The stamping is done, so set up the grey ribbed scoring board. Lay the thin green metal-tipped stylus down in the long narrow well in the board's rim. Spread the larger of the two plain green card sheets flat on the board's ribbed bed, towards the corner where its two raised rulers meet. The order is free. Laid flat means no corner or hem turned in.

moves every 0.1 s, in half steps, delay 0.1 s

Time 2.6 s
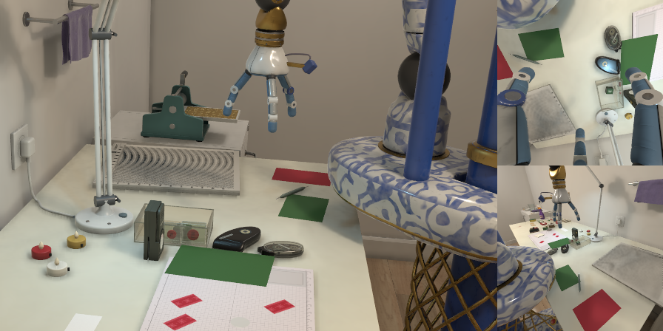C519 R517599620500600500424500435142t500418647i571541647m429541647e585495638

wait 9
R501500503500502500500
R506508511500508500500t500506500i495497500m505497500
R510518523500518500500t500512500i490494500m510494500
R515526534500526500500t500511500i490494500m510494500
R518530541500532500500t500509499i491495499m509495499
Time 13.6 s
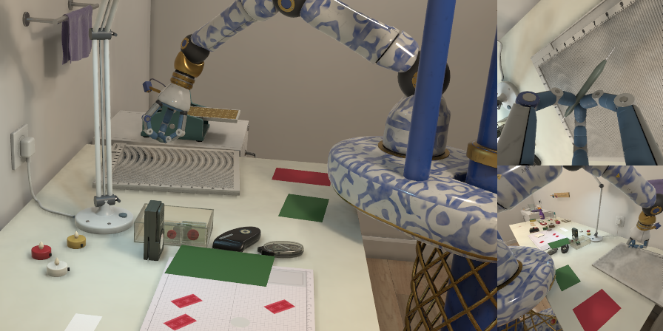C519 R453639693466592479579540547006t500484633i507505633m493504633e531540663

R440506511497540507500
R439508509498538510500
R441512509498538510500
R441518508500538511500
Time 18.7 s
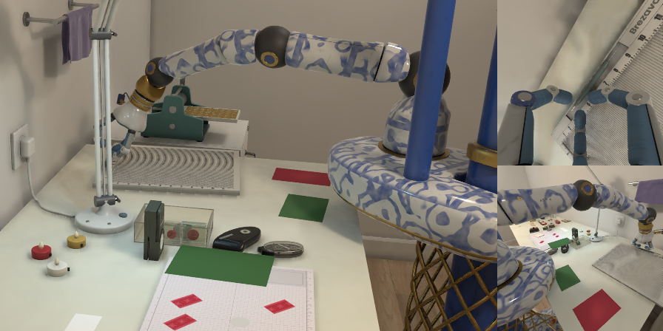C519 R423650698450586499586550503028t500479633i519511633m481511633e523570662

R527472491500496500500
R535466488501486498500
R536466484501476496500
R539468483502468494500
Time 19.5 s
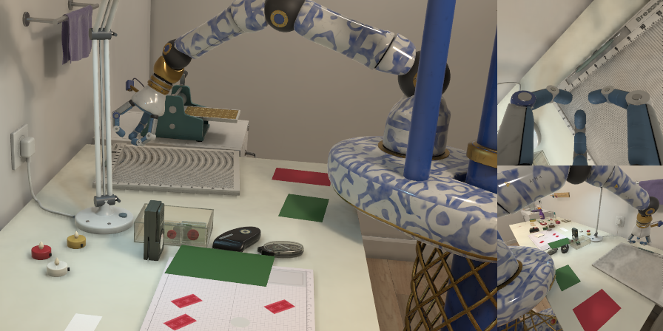C519 R437639691455588486582547532027t500479633i519511633m481511633e527548661

R543482465503460497500
R541486464504460495500
R542490463504460495500
R542492463503460497500
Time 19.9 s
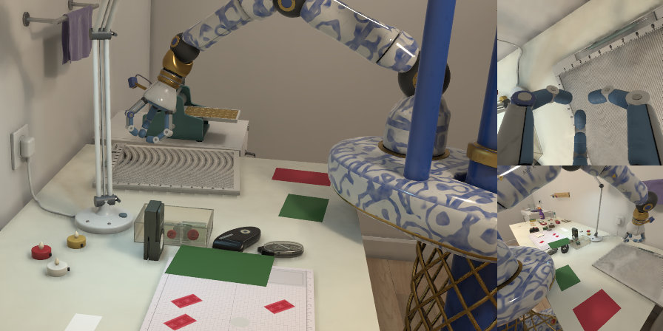C519 R446635683462590477570544556027t500479633i519511633m481511633e531540661

R541490460503460497500
R541490460503460497500e508480486
R542490458503460497500
R541490460503460497500
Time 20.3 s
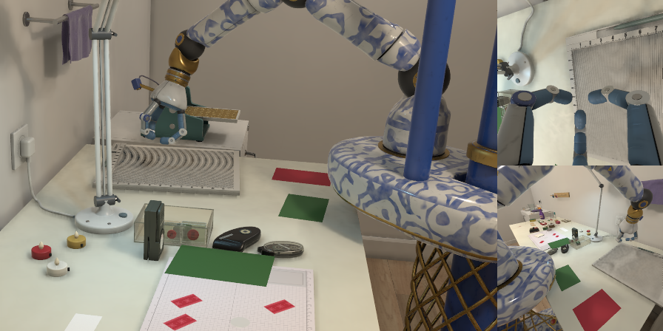C519 R455633675471591470552542575027t500479633i519511633m481511633e533535659

R542492463503460497500
R541492460504460500500
R542490458504460500500
R541488460504460500500
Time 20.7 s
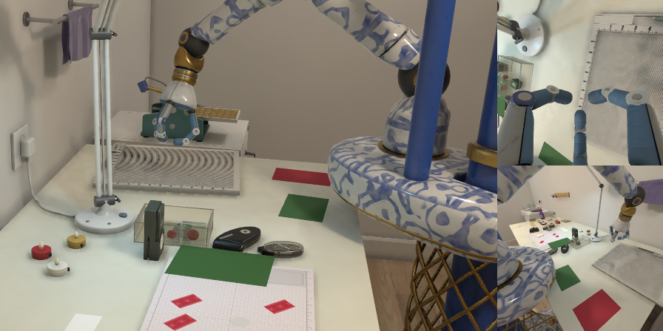C519 R464632666481592466528539588027t500479633i519511633m481511633e536530656

R539490459503460499500
R539492459504462500500
R540492457504462500500
R540492457504460500500
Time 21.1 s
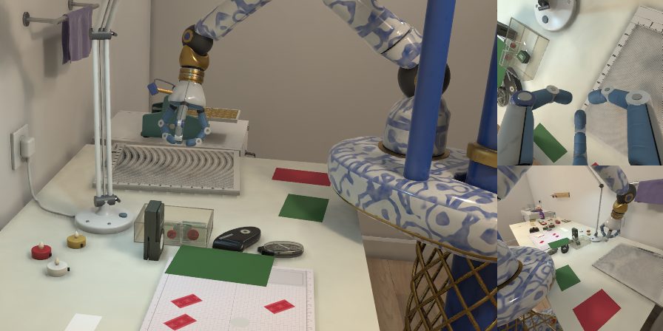C519 R472630658491593465503535593027t500479633i519511633m481511633e539525653

R538492457504460501500
R538492457504460501500
R539492455504460501500
R537494454502460501500
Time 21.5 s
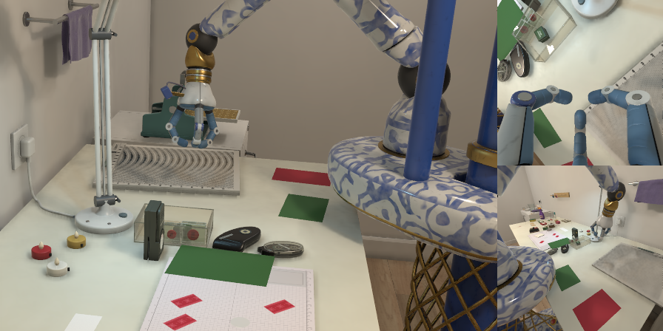C519 R481628648499594466475533591027t500479633i519511633m481511633e542520650

R535494453502462501500
R534494451503462503500
R534496451503460503500
R534496451503460503500
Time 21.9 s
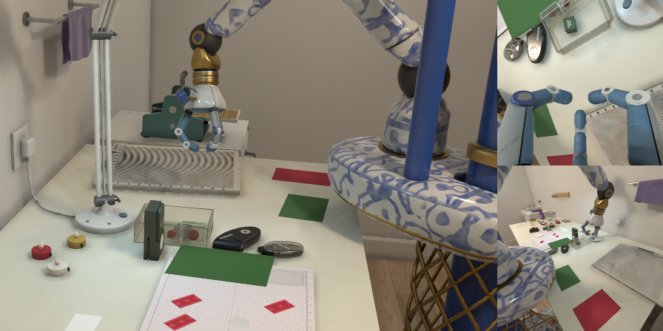C519 R488627638506595469450530581027t500479633i519511633m481511633e546517646

R532496450501460503500
R530496449501460503500
R528498449501460503500
R526498448501462503500
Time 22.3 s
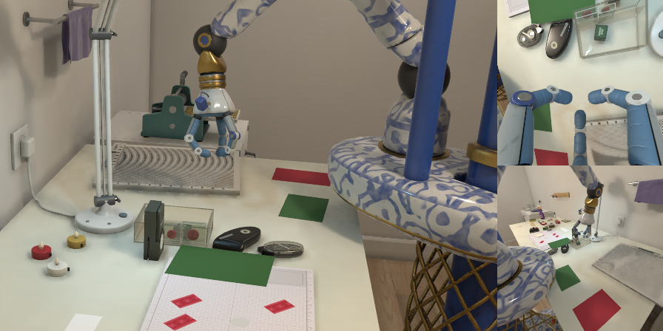C519 R494627628513596473428527564027t500479633i519511633m481511633e548514641

R527498446500462504500
R525500445500460504500
R523500445500460504500
R521500444500460504500e505498470
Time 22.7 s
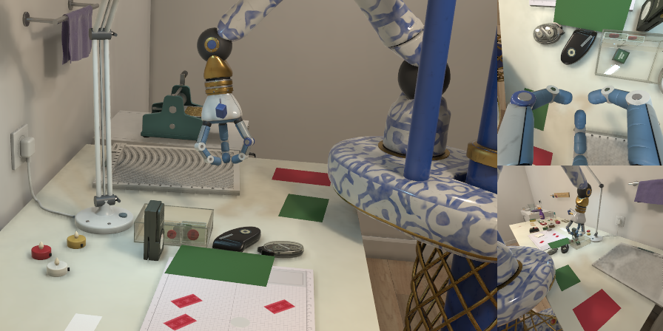C519 R500627617517596478412524541027t500479633i519511633m481511633e551512637

R521502444500462504500
R519504445499462504500
R517504444499460504500
R513502443499460504500
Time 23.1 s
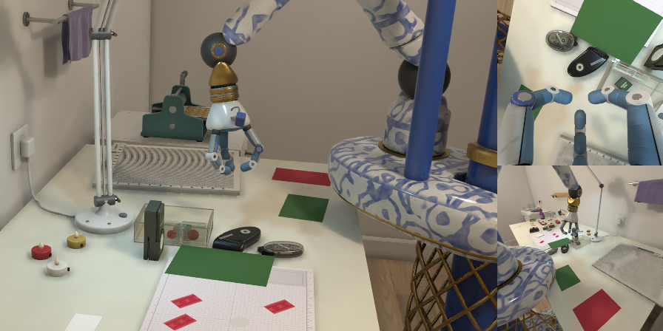C519 R504627605519597483403521514027t500479633i519511633m481511633e551512631

R512504440499462504500
R511506442499462504500
R511506442497460503500
R510504440496460505500
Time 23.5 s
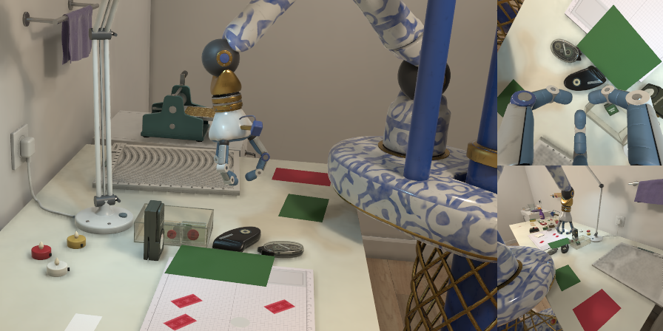C519 R507628593520597488403519486027t500479633i519511633m481511633e551514626

R510506442496462505500
R511506442497462503500
R511506442497460503500
R510506442497460503500
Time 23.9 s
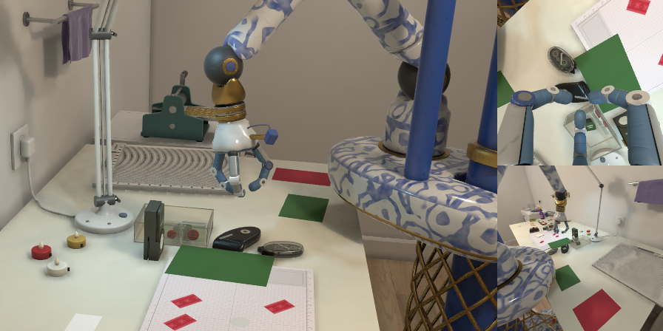C519 R509630581521597492410516459027t500479633i519511633m481511633e549517621

R510508442497462503500
R510510442495462502500
R511514444495462502500
R510526446495464502500
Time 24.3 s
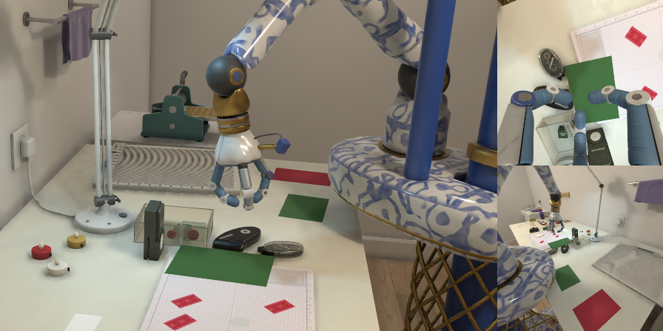C519 R510632569521598495425513435027t500479633i519511633m481511633e547521615

R508540452497470503500
R505558464497482501500
R504570478
R501562492
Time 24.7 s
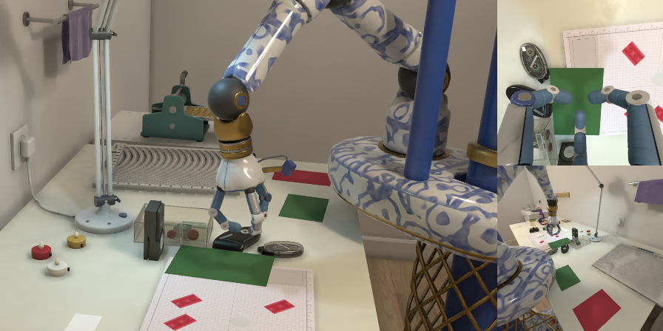C519 R512641560521598497438511422027t500479633i519511633m481511633e544528608

R501546498
R500524500
hold
hold
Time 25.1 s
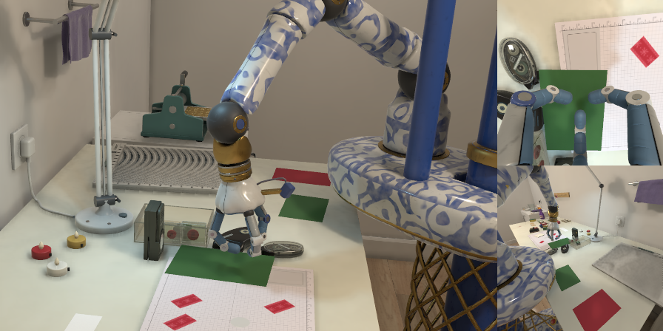C519 R512650559521598497438511422027t500479633i519511633m481511633e541535606

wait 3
Rt500488507i509506507m491505507
Rt500460512i535520513m466520513
Rt500436504i561535504m439535504
Rt500434490i564537488m436537488
